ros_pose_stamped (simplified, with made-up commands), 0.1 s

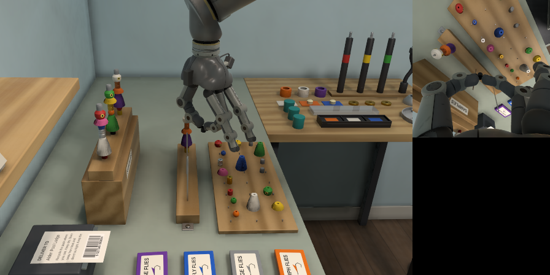R 621 20 133, 0 -1 -100, -92 39 0, 4, tips 0 -17 158, 30 111 167, 0 11 160, -30 110 168. Camera 370 827 538, 26 -85 -45, -95 -30 2
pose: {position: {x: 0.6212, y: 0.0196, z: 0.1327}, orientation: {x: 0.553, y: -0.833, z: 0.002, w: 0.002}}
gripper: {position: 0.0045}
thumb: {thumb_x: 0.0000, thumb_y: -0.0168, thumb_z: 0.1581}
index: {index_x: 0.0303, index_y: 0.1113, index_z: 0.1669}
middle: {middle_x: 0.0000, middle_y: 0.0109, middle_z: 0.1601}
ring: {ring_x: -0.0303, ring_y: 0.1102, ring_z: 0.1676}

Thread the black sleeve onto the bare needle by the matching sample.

pose: {position: {x: 0.6436, y: 0.0406, z: 0.1453}, orientation: {x: 0.575, y: -0.818, z: 0.001, w: 0.001}}
gripper: {position: 0.0000}
thumb: {thumb_x: 0.0000, thumb_y: -0.0156, thumb_z: 0.1571}
index: {index_x: 0.0303, index_y: 0.1110, index_z: 0.1671}
middle: {middle_x: 0.0000, middle_y: 0.0081, middle_z: 0.1587}
ring: {ring_x: -0.0303, ring_y: 0.1107, ring_z: 0.1674}
